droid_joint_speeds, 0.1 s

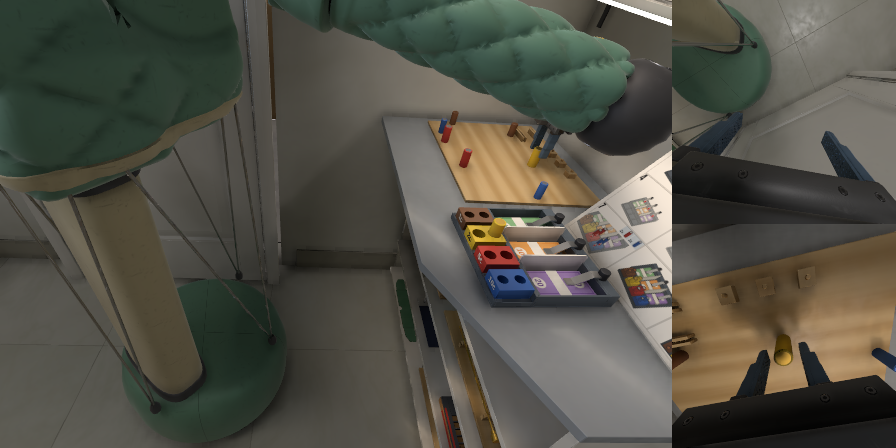R joints 54 64 -64 85 76 -81 66, 774 -601 842, 0 0 -100, -74 -67 0, 41. L joints -67 -12 23 138 17 -73 -25, 14 352 656, 0 0 -100, 0 100 0, 110. Torso joints 736. Base. Camera -295 -707 1306, 61 44 -65, 63 -77 7

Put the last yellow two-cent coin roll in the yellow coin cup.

[0.00, -0.02, 0.00, -0.02, -0.01, 0.00, 0.00, 0.63, 0.00, 0.00, 0.00, 0.00, 0.00, 0.00, 0.00, 0.00, 0.001, 0.000, 0.000, 0.00]
